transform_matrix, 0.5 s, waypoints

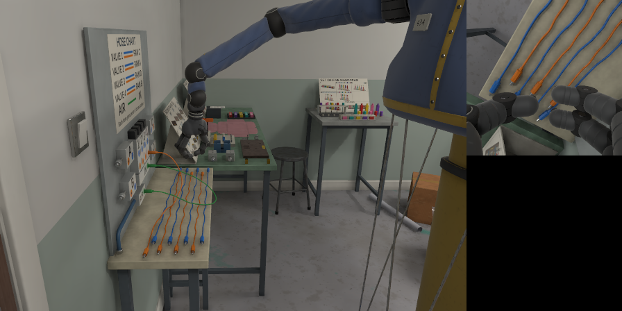R 694 -702 107, 7 -15 -99, 93 35 2, 13, tips 0 -18 158, 15 17 159, -15 17 160. Base. Camera 870 772 606, -22 -92 -32, -97 23 1
matrix: -0.347 0.935 0.074 0.694 0.923 0.355 -0.152 -0.702 -0.168 0.016 -0.986 0.107; gripper: 0.013; thumb: 0.000 -0.018 0.158; index: 0.015 0.017 0.159; middle: -0.015 0.017 0.160
base: 0.000 0.000 0.000

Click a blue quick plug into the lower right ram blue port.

matrix: 0.035 0.999 0.025 0.638 0.984 -0.030 -0.175 -0.750 -0.174 0.030 -0.984 0.055; index: 0.015 0.018 0.159
